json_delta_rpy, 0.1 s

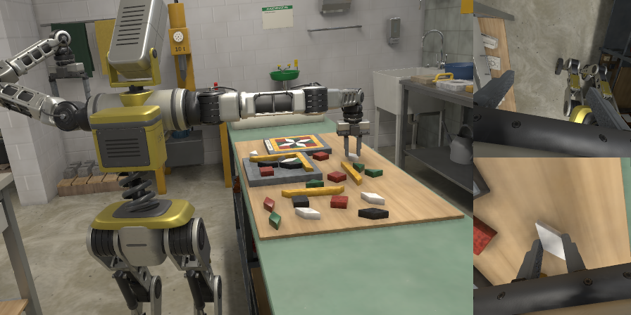R 330 -674 901, 0 0 -100, 1 -100 0, 30. L 281 339 1179, 0 0 -100, 0 -100 0, 110. Base. Camera -1105 -437 1368, 94 13 -31, 11 -99 -8

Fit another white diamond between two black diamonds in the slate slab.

{"right": {"position": {"x": -0.1, "y": 0.0, "z": 9.3}, "grip": 0.18}}
